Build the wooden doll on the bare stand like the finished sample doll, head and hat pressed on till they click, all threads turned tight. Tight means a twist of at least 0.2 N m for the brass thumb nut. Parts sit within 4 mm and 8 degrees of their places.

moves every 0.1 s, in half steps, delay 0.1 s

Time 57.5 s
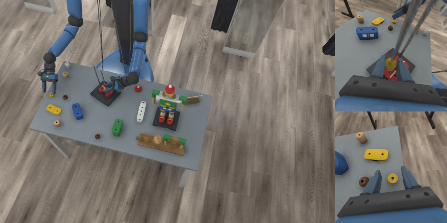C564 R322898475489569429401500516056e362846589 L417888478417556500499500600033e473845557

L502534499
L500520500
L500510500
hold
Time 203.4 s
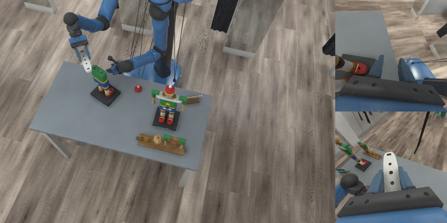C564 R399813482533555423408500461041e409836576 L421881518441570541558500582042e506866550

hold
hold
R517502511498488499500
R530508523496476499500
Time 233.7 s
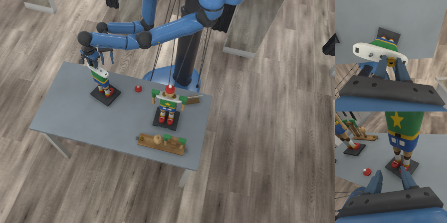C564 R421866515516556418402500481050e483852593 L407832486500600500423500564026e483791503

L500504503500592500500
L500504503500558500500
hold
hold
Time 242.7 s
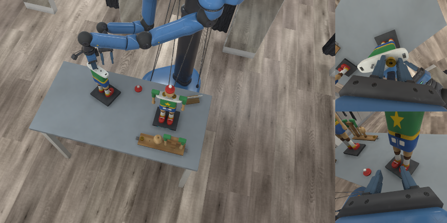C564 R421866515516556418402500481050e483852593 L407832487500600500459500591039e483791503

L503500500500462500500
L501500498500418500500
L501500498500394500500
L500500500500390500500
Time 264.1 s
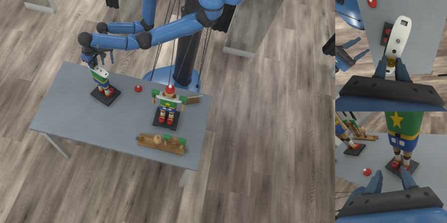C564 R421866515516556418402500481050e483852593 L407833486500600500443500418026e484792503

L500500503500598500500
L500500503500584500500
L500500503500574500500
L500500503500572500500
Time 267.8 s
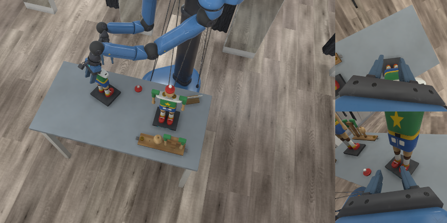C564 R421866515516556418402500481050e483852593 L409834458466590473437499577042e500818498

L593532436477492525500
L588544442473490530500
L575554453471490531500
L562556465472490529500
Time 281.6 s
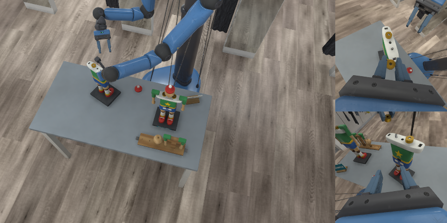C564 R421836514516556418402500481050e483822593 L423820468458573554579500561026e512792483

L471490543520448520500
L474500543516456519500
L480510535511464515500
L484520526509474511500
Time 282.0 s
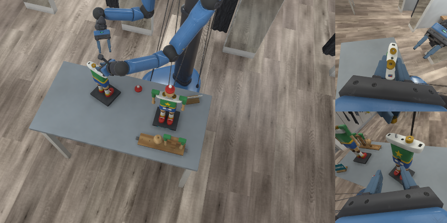C564 R421836515516556418402500481050e483822593 L418819476434560545556500583026e521803491

L491528516504486508500
L497530505
L500520500
hold
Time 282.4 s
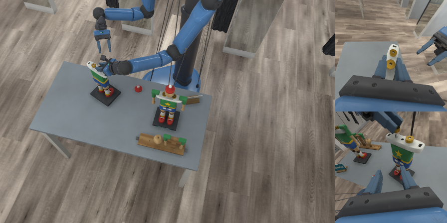C564 R421836515516556418402500481050e483822593 L417825479427556540548500588026e526808497

hold
hold
L503498500
L506500499
hold
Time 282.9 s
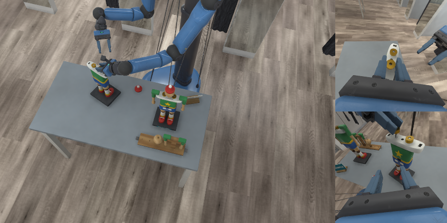C564 R421836515516556418402500481050e483822593 L417825479427556540548500587026e526808497

hold
L500502500
L500504500
L502506501
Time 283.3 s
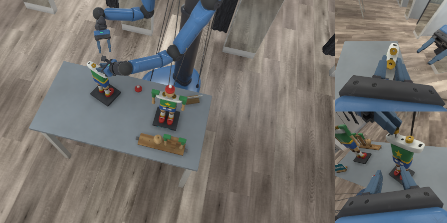C564 R421836515516556418402500481050e483822593 L417826479427556540548500587026e527808497

L502508501
L500508500
L500512500
L500500500500500500500
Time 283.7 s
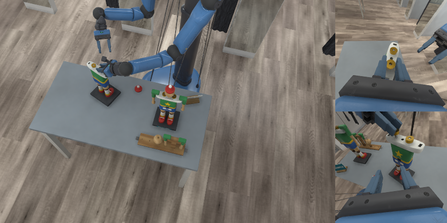C564 R421835515516556418402500481050e483822593 L417827479427555540548500587026e527809497

hold
hold
hold
hold
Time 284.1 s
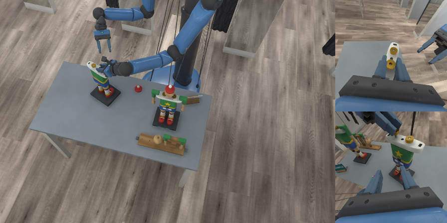C564 R421836515516556418402500481050e483822593 L417827479427555540549500587026e527809497

hold
hold
L502498501501500498500
L502496501
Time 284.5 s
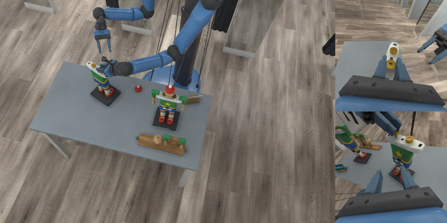C564 R421836515516556418402500481050e483822593 L417827479427556540548500587026e527809497

L500496503
hold
L502500501
L500506500
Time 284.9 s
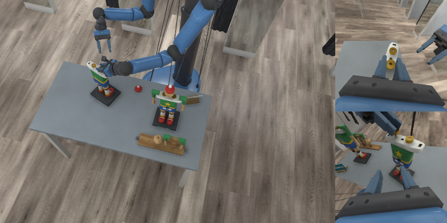C564 R421836515516556418402500481050e483822593 L417826480428556540548500587026e527809497

L500510500
L500512500
L500500500500500500500
hold
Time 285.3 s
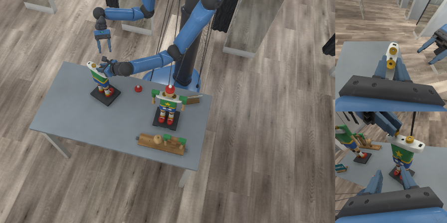C564 R421835515516556418402500481050e483822593 L417827479427555540548500588026e527809497

hold
hold
hold
hold
hold
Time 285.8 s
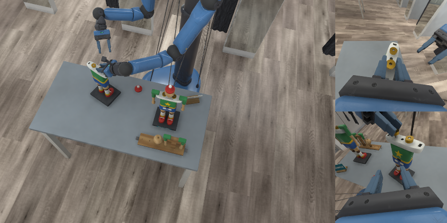C564 R421836515516556418402500481050e483822593 L417827479427555540548500588026e527809497

hold
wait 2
L500498500500500497500
L498496499
hold
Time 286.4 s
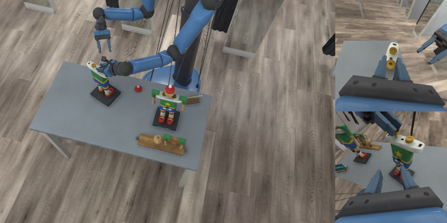C564 R421836515516556418402500481050e483822593 L417826479428556540548499587026e526808497

L498498499
L500500500
L500504500
L500510500
L500512500
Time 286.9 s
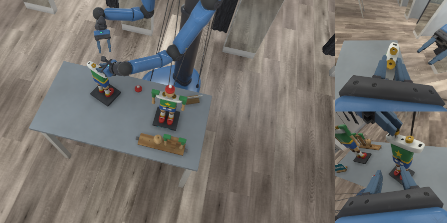C564 R421836515516556418402500481050e483822593 L417827479428556540548499587026e526808497

hold
L500502500
hold
hold
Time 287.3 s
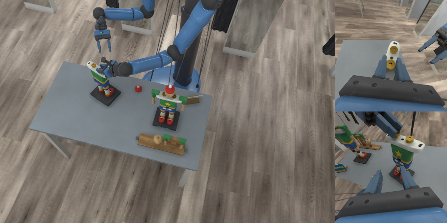C564 R421836515516556418402500481050e483822593 L417828479428556540548499587026e526808497

L500500500499500502513
L500502500497500498500
L497504500488500482500
L496504502478500465500
L497502500474500457500
L503504500475500455500
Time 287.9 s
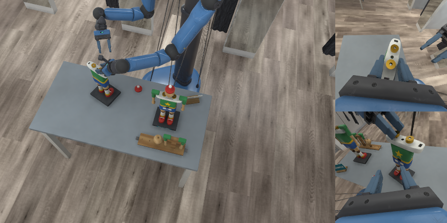C564 R421836514516556418402500481050e483822593 L416829479439572533549501587039e519804497

L504504498475498455500
L504504498475498455500
L505504496475500455500
L507506497475500455500
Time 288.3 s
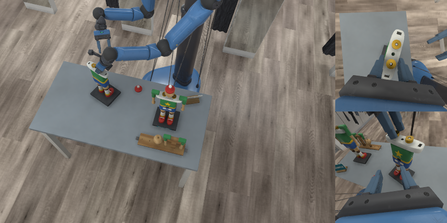C564 R421836515516556418402500481050e483822593 L417830479463591520548500588039e510797498

L507506497475500455500
L507504497477500457500
L504500498484500474500
hold
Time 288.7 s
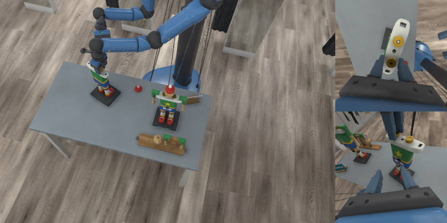C564 R421836515516556418402500481050e483822593 L418832478496600502548500588039e497784500

hold
hold
L503500500
L503500500500500500461
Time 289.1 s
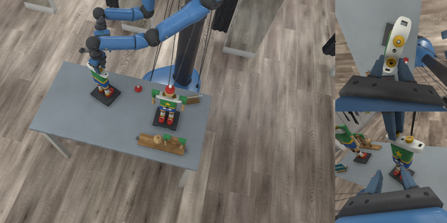C564 R421836515516556418402500481050e483822593 L419832478499600500548501588039e495783501

hold
hold
hold
hold
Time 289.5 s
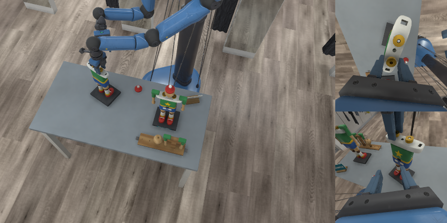C564 R421836515516556418402500481050e483822593 L419832478500600500548501588037e495783501

hold
L503500500500508500500
L503500500500544500500
L503500500500584500500
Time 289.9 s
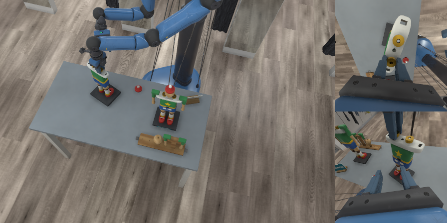C564 R421836515516556418402500481050e483822593 L419832478499600500554501584026e496783501

L503502500500604500500
L503502500500606500500
L503504500498606499500
L503504500498606499500
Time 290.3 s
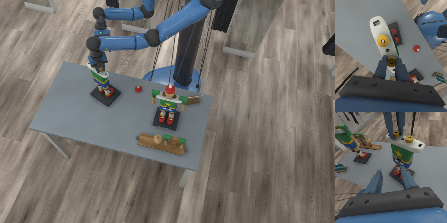C564 R421836515516556418402500481050e483822593 L419832478499600500597501523026e495783501

L503504500500608500500
L503504500500608500500
L503504500498606499500
L504504501498606499500
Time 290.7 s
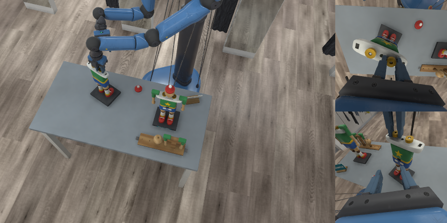C564 R421836515516556418402500481050e483822593 L419832478499600500583501445026e495783501

L504504501498608499500
L506504499500608497500
L506504499500606497500
L506504499498606499500
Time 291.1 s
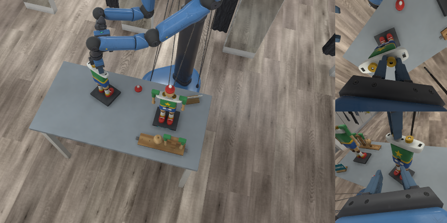C564 R421836515516556418402500481050e483822593 L419832478499600500517500402026e495783501

L506504499498608499500
L504504498498608499500
L504504498498606499500
L504504498498606499500
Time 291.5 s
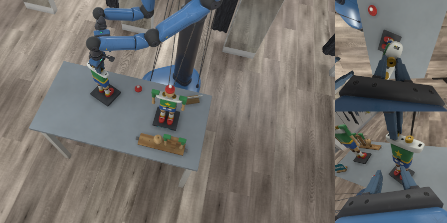C564 R421836515516556418402500481050e483822593 L419832478499600500449500414026e495783501

L504504498498606499500
L504504498498606499500
L504504498498608499500
L504504498498608499500
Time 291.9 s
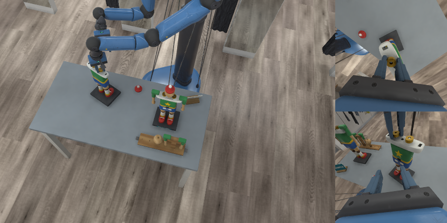C564 R421836515516556418402500481050e483822593 L419832478499600500401500487026e495783501

L502504497498606499500
L502504497498606499500
L502504497499608502500
L502504497500600500500
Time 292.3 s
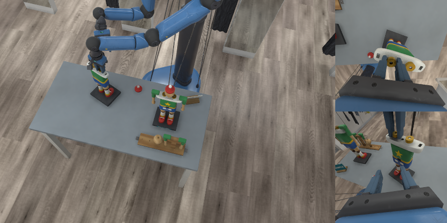C564 R421836515516556418402500481050e483822593 L419832478500600500423500564026e495783501

L502504497498562499500
hold
L502502497500502500500
hold
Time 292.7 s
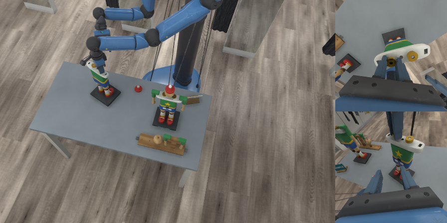C564 R421836515516556418402500481050e483822593 L419832478499600500452500588026e495783501

hold
L501500498500500500500
hold
hold
hold
L500500500500500500500
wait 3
L501500498500500500513
hold
hold
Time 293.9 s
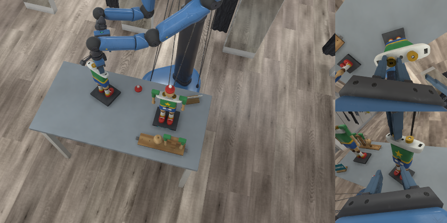C564 R421836515516556418402500481050e483822593 L419832478499600500453500588026e495783501

hold
hold
L500500500500470500500
L502500501500428500500
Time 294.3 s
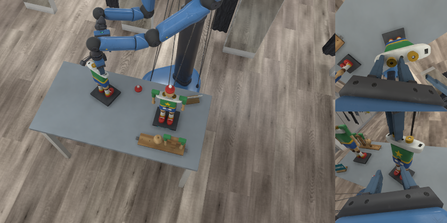C564 R421836514516556418402500481050e483822593 L419832478500600500450500587039e495783501

L502498501500402500500
L500498500500392500500
L500498500500390500500
L500498500500390500500
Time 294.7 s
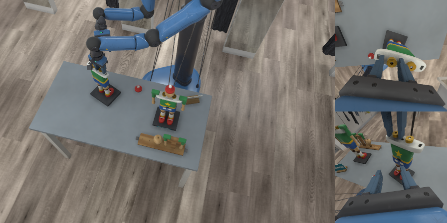C564 R421836515516556418402500481050e483822593 L419832478499600500408500540039e496783501

L500500500500390500500
L500500500500390500500
L502500501500390500500
L502498501502390501500
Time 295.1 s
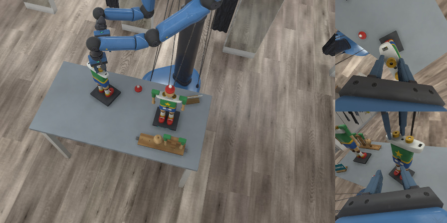C564 R421836515516556418402500481050e483822593 L419832478500600499414499449039e495783501

L500498500502390501500
L501500498500390500500
L501500498500390500500
L500500500500390500500
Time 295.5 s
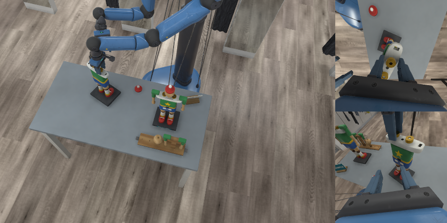C564 R421836515516556418402500481050e483822593 L419832478499600500470499405039e496783501

L500500500500390500500
L502498501502390501500
L502498501502390501500
L500500500500390500500
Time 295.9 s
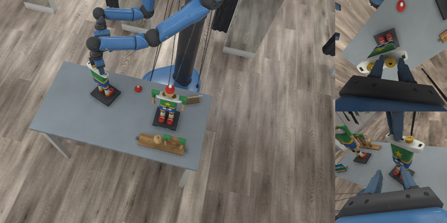C564 R421836515516556418402500481050e483822593 L419832478499600500559500420039e496783501

L500500500500390500500
L500500500502390501500
L500500500502390501500
L500498500500390500500
